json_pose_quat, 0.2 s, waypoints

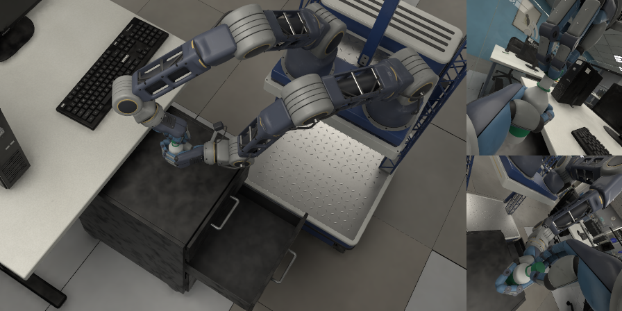R 644 -310 935, 0 2 -100, -40 92 2, 14, tips 13 25 104, 20 51 106, 5 51 105, -9 37 47. L 642 -349 859, -7 -99 -15, -100 7 -1, 0, tips 13 -36 101, 16 -44 102, 3 -38 101, -10 -39 99. Camera 1246 120 2233, -44 -19 -88, -52 85 8
{"right": {"position": [0.644, -0.310, 0.935], "rotation": [0.000, -0.204, 0.979, 0.012], "gripper": 0.014, "thumb": [0.013, 0.025, 0.104], "index": [0.020, 0.051, 0.106], "middle": [0.005, 0.051, 0.105], "ring": [-0.009, 0.037, 0.047]}, "left": {"position": [0.642, -0.349, 0.859], "rotation": [0.475, 0.512, -0.558, 0.448], "gripper": 0.000, "thumb": [0.013, -0.036, 0.101], "index": [0.016, -0.044, 0.102], "middle": [0.003, -0.038, 0.101], "ring": [-0.010, -0.039, 0.099]}}

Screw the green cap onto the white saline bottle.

{"right": {"position": [0.644, -0.310, 0.927], "rotation": [-0.002, -0.204, 0.979, 0.010], "gripper": 0.001, "thumb": [0.016, 0.039, 0.100], "index": [0.019, 0.042, 0.103], "middle": [0.005, 0.047, 0.103], "ring": [-0.009, 0.036, 0.047]}, "left": {"rotation": [0.472, 0.511, -0.561, 0.449], "thumb": [0.014, -0.052, 0.094], "index": [0.017, -0.033, 0.098], "middle": [0.004, -0.037, 0.100], "ring": [-0.009, -0.036, 0.097]}}
